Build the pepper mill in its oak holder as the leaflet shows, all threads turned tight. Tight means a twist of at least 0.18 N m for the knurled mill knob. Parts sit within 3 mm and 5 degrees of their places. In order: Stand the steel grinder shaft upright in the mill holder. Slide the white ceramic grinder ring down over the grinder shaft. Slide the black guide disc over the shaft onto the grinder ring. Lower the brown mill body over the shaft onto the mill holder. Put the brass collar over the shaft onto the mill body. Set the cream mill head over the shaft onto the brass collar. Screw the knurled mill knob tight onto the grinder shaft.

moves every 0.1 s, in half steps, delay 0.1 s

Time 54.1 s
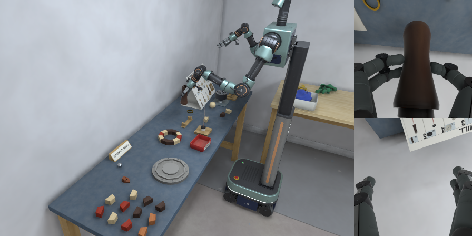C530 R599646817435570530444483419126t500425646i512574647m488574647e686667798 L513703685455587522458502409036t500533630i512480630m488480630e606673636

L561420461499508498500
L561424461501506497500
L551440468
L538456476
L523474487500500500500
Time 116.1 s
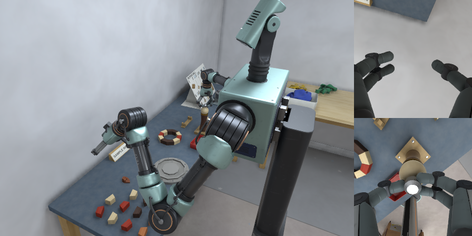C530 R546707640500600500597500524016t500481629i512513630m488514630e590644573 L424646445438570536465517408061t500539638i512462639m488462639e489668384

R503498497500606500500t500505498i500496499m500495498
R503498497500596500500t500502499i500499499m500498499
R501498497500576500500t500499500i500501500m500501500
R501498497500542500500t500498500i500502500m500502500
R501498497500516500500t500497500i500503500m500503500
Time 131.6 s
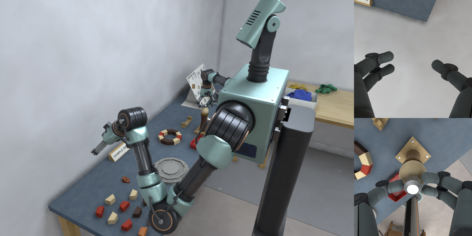C530 R546707640500600500591500542026t500477630i512521631m488521631e590644573 L424646445438570537465517408061t500539638i512462639m488462639e489668384

R500498496500386500500
R501498497500386500500
R501498497500386500500
R501496497500386500500
R503496497500386500500
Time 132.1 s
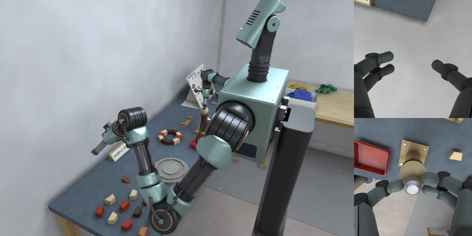C530 R546707640500600500508500600026t500477630i512521631m488521631e590644573 L424646445438570536465517408061t500539638i512462639m488462639e489668384

R503496497500388500500
R501498497500386500500
R501498497500386500500
R501498497500386500500
R501496497500386500500
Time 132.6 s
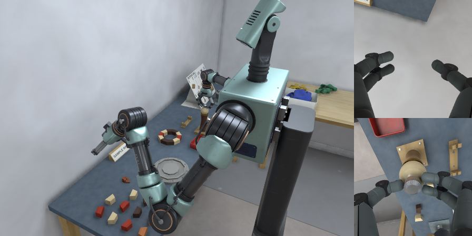C530 R546707640500600500417500556026t500477630i512521631m488521631e590644573 L424646445438570536465517408061t500539638i512462639m488462639e489668384

R501496497500388500500
R503496497500388500500
R503498497500388500500
R501498497500388500500
R500498496500388500500
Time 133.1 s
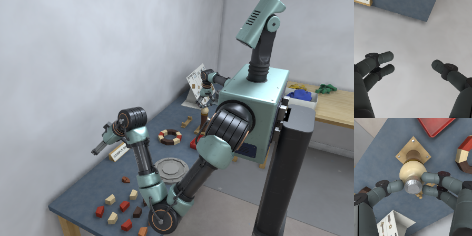C530 R546707640500600500411500455026t500477630i512521631m488521631e590644573 L424646445438570536465517408061t500539638i512462639m488462639e489668384

R500496496500388500500
R503496497500386500500
R501496497500386500500
R501498497500390500500t500504500i500496500m500496500
R501498497500400500500t500506500i500495500m500495500
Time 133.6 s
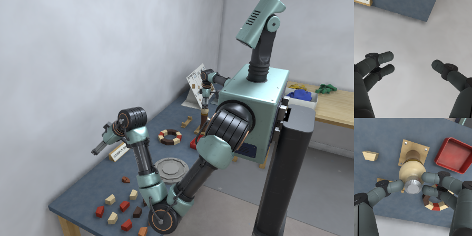C530 R546707640500600500495500400026t500477630i512521631m488521631e590644573 L424646445438570536465517408061t500539638i512462639m488462639e489668384

R501496497500418500500i500495500m500495500
R501496497500450500500i500495500m500495500
R503498497500482500500t500499498i500499499m500499499
Rt500502497i500498498m500498498
Rt500505496i500496497m500497497
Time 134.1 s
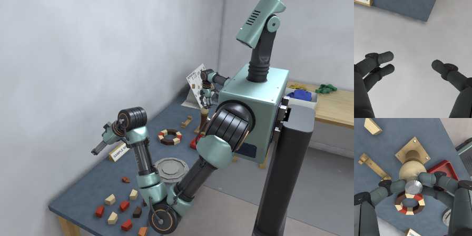C530 R546707640500600500544500410018t500481630i512516631m488517631e590644573 L424646445438570536465517408061t500539638i512462639m488462639e489668384

R501496497501504502500t500506497m500496498
R501496497501526502500t500506497i500495498m500495498
R501494497500554500500
R500494496500580500500
R500496496502598499500i500496499
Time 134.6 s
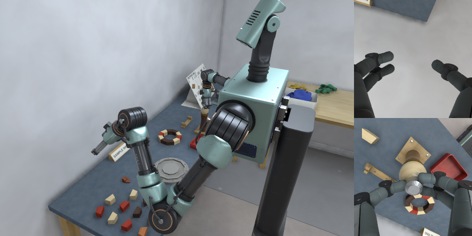C530 R546707640500600500517500402016t500482629i512515630m488516630e590644573 L424646445438570536465517408061t500539638i512462639m488462639e489668384

R503496497502604499500
R503496497500604500500
R501496497500608500500
R500496496500608500500
R500496496500606500500
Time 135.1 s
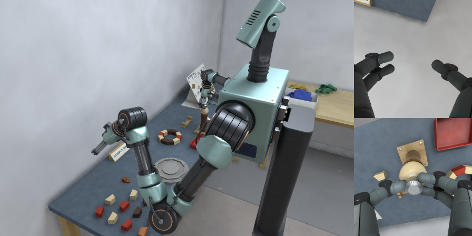C530 R546707640500600500428500431016t500482629i512515630m488516630e590644573 L424646445438570536465517408061t500539638i512462639m488462639e489668384

R501496497500604500500
R501496497501606502500
R503496497502606499500
R503496497500608500500
R501496497500608500500
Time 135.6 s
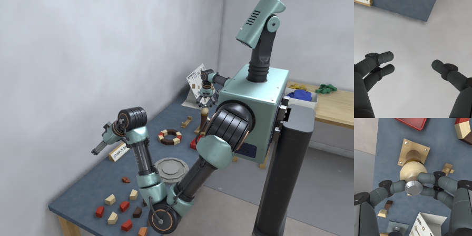C530 R546707640500600500402500522016t500482629i512515630m488516630e590644573 L424646445438570536465517408061t500539638i512462639m488462639e489668384

R501496497500606500500
R500496496500608500500
R503496497500604500500
R503496497500606500500
R503496497502606499500
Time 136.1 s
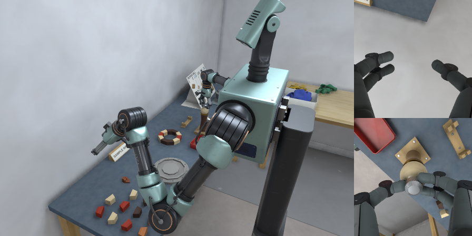C530 R546707640500600500465500594016t500482629i512515630m488516630e590644573 L424646445438570536465517408061t500539638i512462639m488462639e489668384

R501496497502608499500
R501496497500608500500
R500496496500606500500
R500496496500606500500
R502496495500606500500
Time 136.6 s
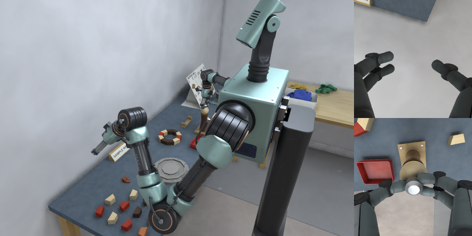C530 R546707640500600500560500580016t500482629i512515630m488516630e590644573 L424646445438570536465517408061t500539638i512462639m488462639e489668384

R503496497501606502500
R503496497500604500500t500504498
R501496497500592500500t500502499i500499499m500498499
R500496496500574500500t500499500i500501500m500501500
R500496496500546500500t500498500i500502500m500502500
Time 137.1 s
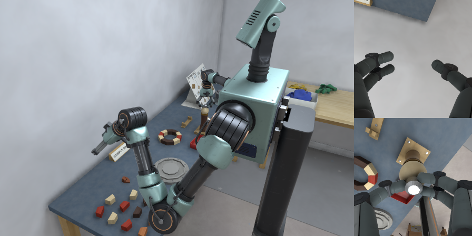C530 R546707640500600500600500501017t500482629i512515630m488516630e590644573 L424646445438570536465517408061t500539638i512462639m488462639e489668384

Rt500497500i500503500m500503500
Rt500497500i500503500m500503500
Ri500503500
Ri500503500
R501496497502486499500
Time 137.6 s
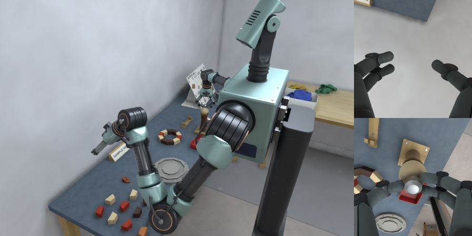C530 R546707640500600500599500488024t500478629i512519630m488520630e590644573 L424646445438570536465517408061t500539638i512462639m488462639e489668384

R501496497502458499500i500502500
R503496497500426500500
R503496497500404500500
R501494497500392500500
R501494497500388500500m500501500
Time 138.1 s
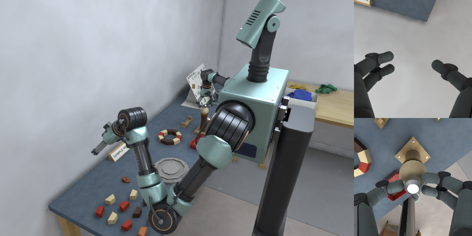C530 R546707640500600500589500546026t500478629i512521631m488520630e590644573 L424646445438570536465517408061t500539638i512462639m488462639e489668384

R503496497500386500500
R503496497500384500500
R501494497500386500500
R501494497500386500500
R501494497500384500500
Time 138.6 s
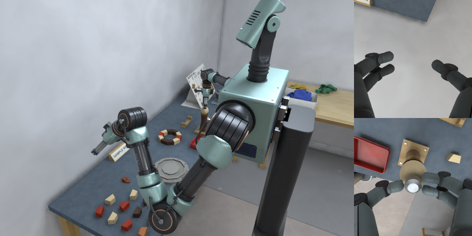C530 R546706640500600500502500600026t500478629i512521631m488521630e590644573 L424646445438570536465517408061t500539638i512462639m488462639e489668384

R503494497500384500500
R503494497500386500500
R503496497500386500500
R501496497500386500500
R501496497500386500500
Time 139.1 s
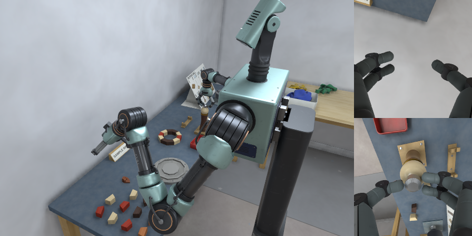C530 R546706640500600500413500549026t500478629i512521631m488521630e591644573 L424646445438570536465517408061t500539638i512462639m488462639e489668384

R501494497500386500500
R501494497500386500500
R501494497500386500500
R501496497500388500500
R501496497500386500500
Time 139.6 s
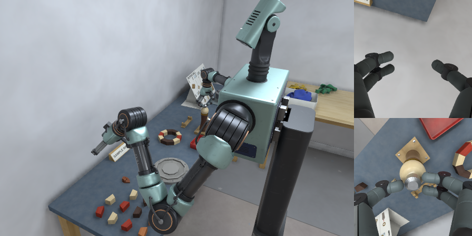C530 R546705640500600500415500447026t500478629i512521631m488521630e590644573 L424646445438570536465517408061t500539638i512462639m488462639e489668384

R501494497500386500500
R501494497501386502500
R503494497501384502500
R503494497502392499500t500505500i500495500m500495500
R503496497502408499500
